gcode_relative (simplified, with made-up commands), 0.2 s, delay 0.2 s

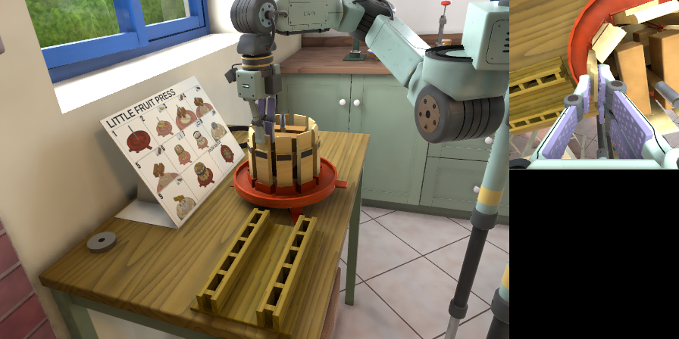R 597 28 961, 0 -1 -100, -30 -95 1, 7. Base. Camera 329 721 1259, 35 -82 -46, -93 -36 -7

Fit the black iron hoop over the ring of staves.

G91 G1 X0.0 Y0.0 Z0.0 A0.0 B0.0 C0.0 S22.2
